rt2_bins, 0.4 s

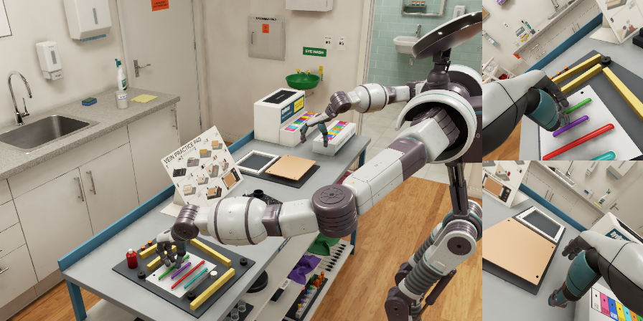R 632 -272 131, 0 0 -100, 100 -1 0, 100, tips 22 -2 153, 30 119 155, 6 119 154. L 724 754 52, 0 1 -100, -100 7 0, 16, tips 22 -40 153, 34 -76 155, 9 -76 154. Base. Camera -117 1633 1023, 48 -76 -44, -85 -52 -3

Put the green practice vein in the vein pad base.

0 128 128 128 128 128 128 40 128 128 128 128 128 128 128 128 128 128 128 122 128 128 128 222 128 128 128 128 128 128 128 128 128 128 128 128
